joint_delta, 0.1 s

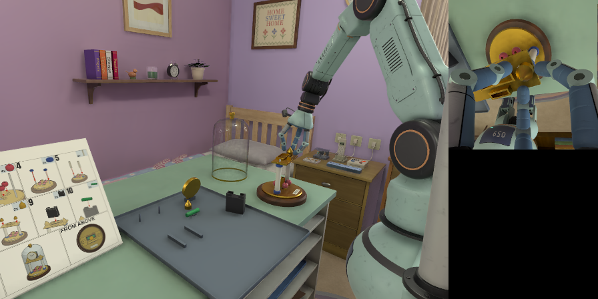R joints 34 23 107 23 44 82, 438 -225 1024, 19 16 -97, -65 -72 -24, 33, tips 0 -24 147, 21 13 146, -21 12 146. Torso joints 316. Base. Camera -68 681 1298, 66 -70 -27, -72 -69 3

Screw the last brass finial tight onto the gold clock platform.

R494473490485531500506t500497500i503501500m497502500 B500500500
